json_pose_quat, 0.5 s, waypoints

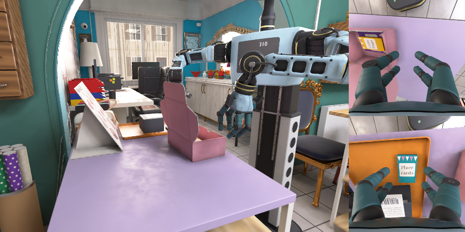R 332 -311 875, 0 0 -100, 31 95 0, 67, tips 19 -42 131, 19 41 131, -19 41 131, -19 -41 131. L 436 134 931, 3 -27 -96, 20 95 -25, 31, tips 19 23 131, 19 -23 131, -19 -23 132, -19 23 131. Base. Camera 949 536 1130, -57 -79 -23, -81 58 -1
{"right": {"position": [0.332, -0.311, 0.875], "rotation": [0.000, -0.155, -0.988, 0.000], "gripper": 0.067, "thumb": [0.019, -0.042, 0.131], "index": [0.019, 0.041, 0.131], "middle": [-0.019, 0.041, 0.131], "ring": [-0.019, -0.041, 0.131]}, "left": {"position": [0.436, 0.134, 0.931], "rotation": [0.030, 0.097, 0.986, -0.132], "gripper": 0.031, "thumb": [0.019, 0.023, 0.131], "index": [0.019, -0.023, 0.131], "middle": [-0.019, -0.023, 0.132], "ring": [-0.019, 0.023, 0.131]}, "base": [0.000, 0.000, 0.000]}

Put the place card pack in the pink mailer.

{"right": {"position": [0.331, -0.309, 0.816], "rotation": [0.001, -0.164, -0.986, -0.001], "middle": [-0.019, 0.042, 0.131]}, "left": {"thumb": [0.019, 0.024, 0.131]}}
